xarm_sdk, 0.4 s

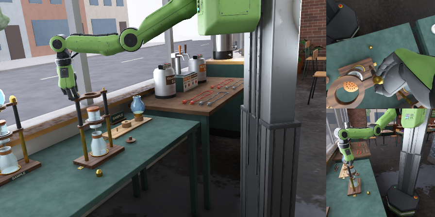R 633 -265 350, -3 -64 -77, 3 77 -64, 22, tips 15 29 124, 23 63 125, 7 68 126, -10 41 61. Base. Camera 350 953 595, -7 -96 -28, -99 10 -7
arm.set_servo_cartesian([633.2, -264.5, 350.3, -140.1, -0.1, 177.8])
arm.set_gripper_position(194)
arm.move_thumb(15.0, 28.8, 123.8)
arm.move_index(23.5, 63.1, 124.8)
arm.move_middle(6.5, 68.4, 125.5)
arm.move_ring(-9.9, 41.3, 61.3)
base.move(0.0, 0.0, 0.0)

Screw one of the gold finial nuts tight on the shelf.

arm.set_servo_cartesian([637.4, -268.2, 350.3, -142.7, 4.3, 125.5])
arm.set_gripper_position(57)
arm.move_thumb(15.8, 34.4, 122.5)
arm.move_index(23.1, 61.3, 124.3)
arm.move_middle(6.5, 64.6, 124.5)
arm.move_ring(-9.9, 41.3, 62.3)
